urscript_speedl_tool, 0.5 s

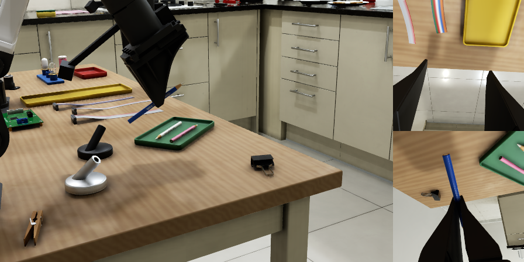R -68 186 761, 50 86 11, -31 7 95, 6. L -175 179 1253, 1 100 -1, -35 2 94, 75. Camera 291, -1 30 95, 100 2 0

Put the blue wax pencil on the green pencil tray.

speedl(in_tool([-0.046, 0.120, 0.047, -0.26, 0.26, -0.54]), a=5) # right
rq_move(255) # right
speedl(in_tool([0.000, 0.000, 0.000, 0.00, 0.00, 0.00]), a=5) # left
rq_move(0) # left
